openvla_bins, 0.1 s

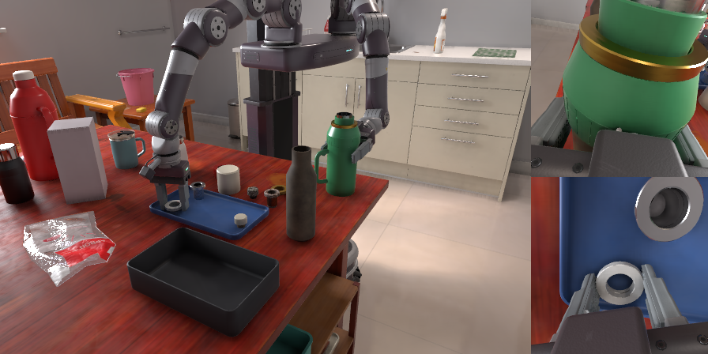R -246 74 1045, 3 91 42, 98 5 -18, 50. L 206 -66 1075, -63 52 -58, -76 -25 60, 86. Base. Camera 1252, -3 -91 -41

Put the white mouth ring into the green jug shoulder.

132 120 125 128 121 125 123 128 128 128 128 128 128 198 128 128 128
